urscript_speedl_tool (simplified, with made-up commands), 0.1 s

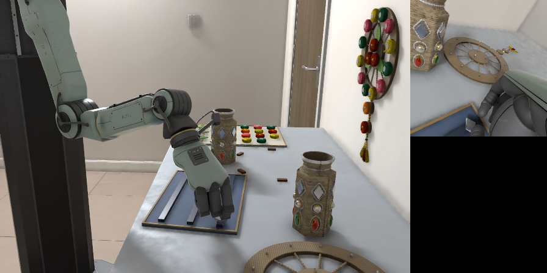R 29 401 750, 15 99 8, 41 1 -91, 6, tips 22 38 128, 24 75 130, 8 52 89, -13 48 79. Camera 431, 0 29 96, 100 -1 0

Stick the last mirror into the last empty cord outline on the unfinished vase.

speedl(in_tool([0.004, 0.010, 0.040, 0.00, 0.00, 0.00]), a=5)
rq_move(242)
set_thumb([0.000, 0.000, 0.000])
set_index([0.000, 0.000, 0.000])
set_middle([0.000, 0.000, 0.000])
set_ring([0.000, 0.000, 0.000])
